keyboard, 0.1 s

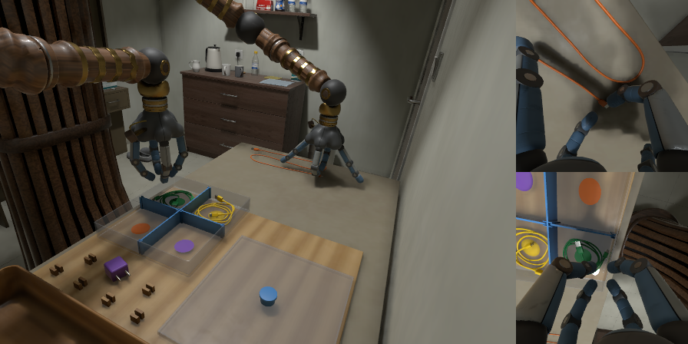R -242 392 744, 0 100 0, -51 0 86, 33, tips 0 -27 179, 26 0 179, 0 26 179, -26 0 179. L 250 467 960, 0 100 0, 46 0 89, 30, tips 0 25 163, 140 0 163, 0 -24 163, -142 0 161. Base. Camera 483, 3 45 89, 100 -7 0

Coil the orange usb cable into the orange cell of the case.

L> f6 index -1 0 1
